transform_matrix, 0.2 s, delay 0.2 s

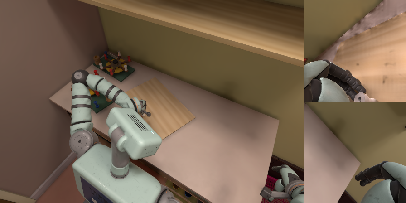R 324 -458 331, 0 1 -100, 100 0 0, 81, tips 13 -10 103, 18 89 104, 3 90 105. L 472 155 82, 0 -1 -100, -94 -35 0, 13, tips 13 -27 104, 20 -51 106, 5 -53 106. Base. Camera 25 -220 919, 51 35 -79, 53 -84 -3
right matrix: 0.000 1.000 -0.003 0.324 1.000 0.000 0.006 -0.458 0.006 -0.003 -1.000 0.331; gripper: 0.081; thumb: 0.013 -0.010 0.103; index: 0.018 0.089 0.104; middle: 0.003 0.090 0.105
left matrix: 0.353 -0.935 0.003 0.472 -0.935 -0.353 -0.005 0.155 0.006 -0.001 -1.000 0.082; gripper: 0.013; thumb: 0.013 -0.027 0.104; index: 0.020 -0.051 0.106; middle: 0.005 -0.053 0.106
base: 0.000 0.000 0.000

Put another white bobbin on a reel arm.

right matrix: 0.000 1.000 -0.002 0.324 1.000 0.000 0.003 -0.457 0.003 -0.002 -1.000 0.332
left matrix: 0.338 -0.941 0.002 0.477 -0.941 -0.338 -0.006 0.257 0.006 0.000 -1.000 0.104; gripper: 0.000; thumb: 0.014 -0.038 0.101; index: 0.019 -0.046 0.104; middle: 0.005 -0.047 0.103
